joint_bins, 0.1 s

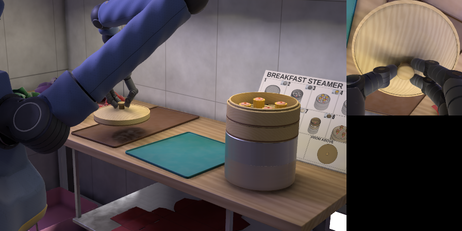R joints -37 141 58 125 -69 22 82, 651 -192 961, 22 0 -98, 0 100 0, 21, tips 0 -23 176, 15 21 178, -15 21 178. Torso joints 435. Base. Camera -1016 -1062 1455, 89 35 -28, 37 -93 0

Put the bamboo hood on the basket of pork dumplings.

133 122 129 128 121 132 123 10 128 128 128 128 128 128 128 128 128 128 128 128 128
